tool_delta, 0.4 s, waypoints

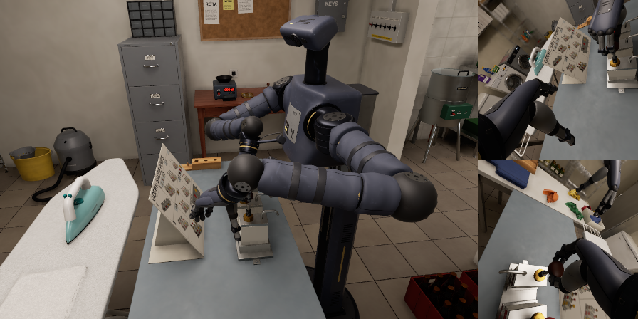R 18 572 857, 0 100 -1, -30 -1 -95, 29, tips 16 25 124, 24 68 125, 6 69 125, -10 43 56, -22 41 51. L -55 495 610, 0 100 0, 70 0 -72, 96, tips 15 12 123, 21 -106 124, 4 -106 125, -13 -107 122, -28 -104 102. Base. Camera 807, -1 46 89, 100 2 0

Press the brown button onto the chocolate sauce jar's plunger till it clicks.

R502499508500500500485t502524492i498486496m500488495r500500500l501500501 L500501500500500499500 B500500500
